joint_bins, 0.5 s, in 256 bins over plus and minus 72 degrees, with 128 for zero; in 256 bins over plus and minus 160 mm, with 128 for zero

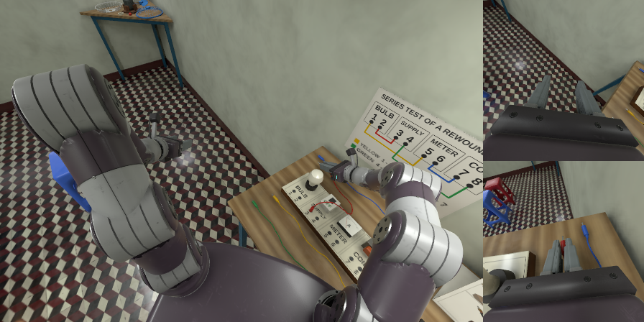R joints 14 56 36 56 90 47 41, 631 -165 49, 54 62 -57, 76 -65 0, 11. L joints 47 7 20 131 114 40 27, 415 376 249, 80 -1 -61, -1 -100 0, 50. Torso joints 713. Base. Camera 14 23 781, 58 18 -80, 31 -95 0

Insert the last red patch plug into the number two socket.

128 124 128 131 127 128 129 0 128 128 128 128 128 128 128 135 128 128 128 128
